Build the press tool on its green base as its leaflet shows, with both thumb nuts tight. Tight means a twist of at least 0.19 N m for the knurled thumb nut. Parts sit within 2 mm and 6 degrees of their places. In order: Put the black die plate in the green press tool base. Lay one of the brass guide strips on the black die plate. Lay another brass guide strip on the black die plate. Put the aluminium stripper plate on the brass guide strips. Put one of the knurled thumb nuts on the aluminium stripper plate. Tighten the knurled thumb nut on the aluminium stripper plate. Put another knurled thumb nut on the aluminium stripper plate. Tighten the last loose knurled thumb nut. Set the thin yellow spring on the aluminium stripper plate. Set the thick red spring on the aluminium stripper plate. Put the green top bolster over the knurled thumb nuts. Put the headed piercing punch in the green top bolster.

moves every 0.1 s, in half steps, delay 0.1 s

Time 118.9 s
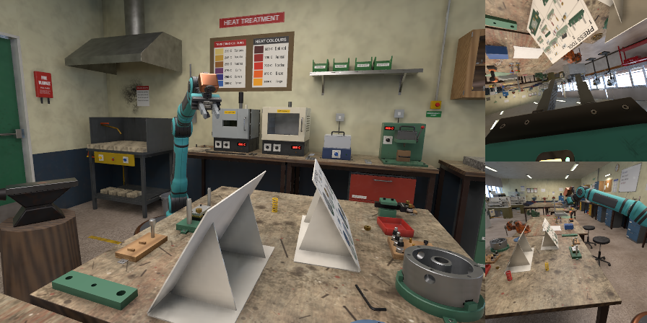C509 R471500500529550418594500533035

B496583428
B496583428
B495583428
B495583428
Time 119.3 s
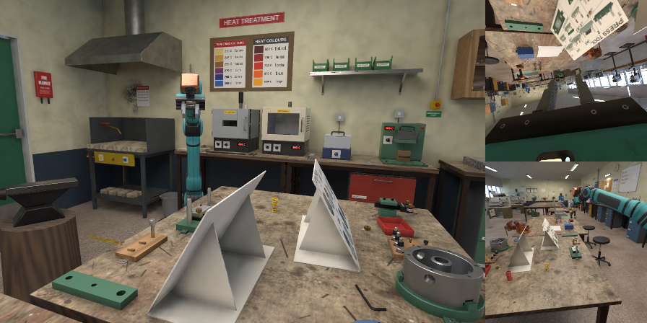C509 R449500505510550414599500512035

B495583428
B496582429
B496581430
B496580430
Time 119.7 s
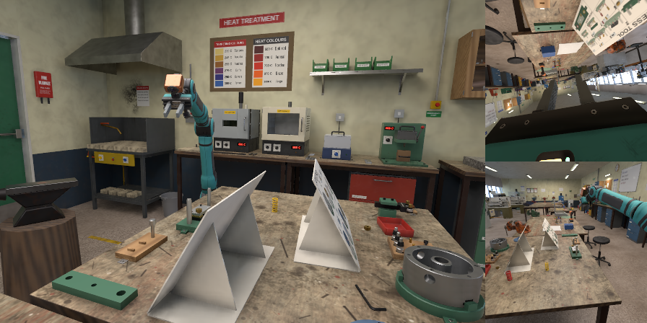C509 R430500513493550414600500492035

B495580431
B495578433
B495576435
B496574436
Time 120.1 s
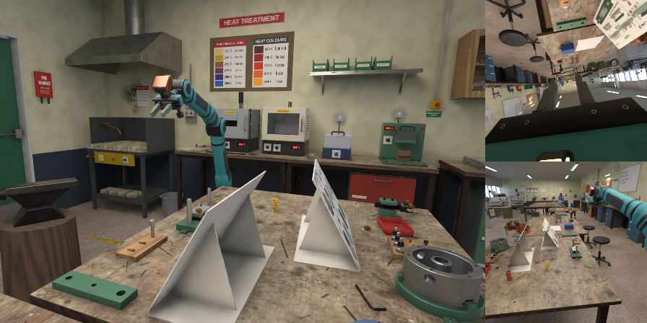C509 R414500524477550416596500474035

B495572438
B495569440
B495566443
B496563445
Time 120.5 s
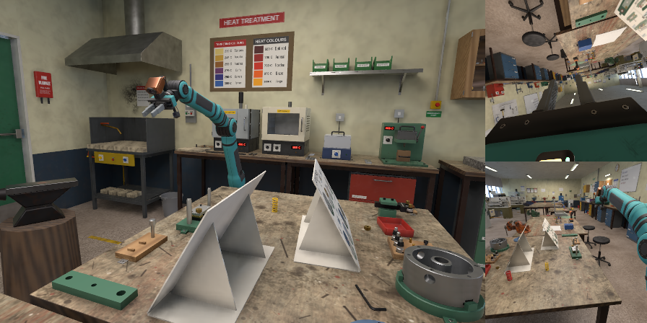C509 R402500537464550421591500458035

B496561447
B496557450
B496554454
B496550457
